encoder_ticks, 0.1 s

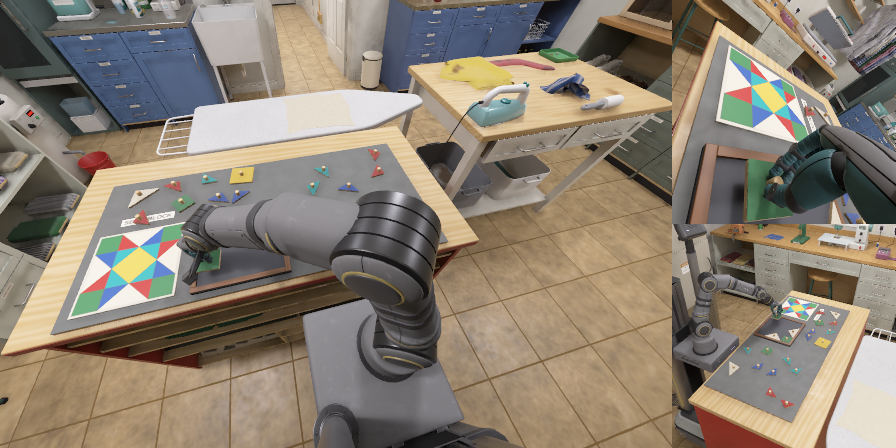R joints -61 10 -8 110 -1 21 4, 337 389 71, 2 2 -100, 63 77 3, 7, tips 12 28 105, 18 47 106, 3 49 105. Torso joints 492. Base. Head -14 54. Camera 10 142 574, 56 -14 -81, -25 -97 0
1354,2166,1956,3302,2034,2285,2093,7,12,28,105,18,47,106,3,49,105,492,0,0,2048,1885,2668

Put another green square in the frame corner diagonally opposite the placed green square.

1347,2162,1974,3307,2042,2284,2078,0,13,31,104,18,45,105,4,49,105,492,0,0,2048,1885,2667
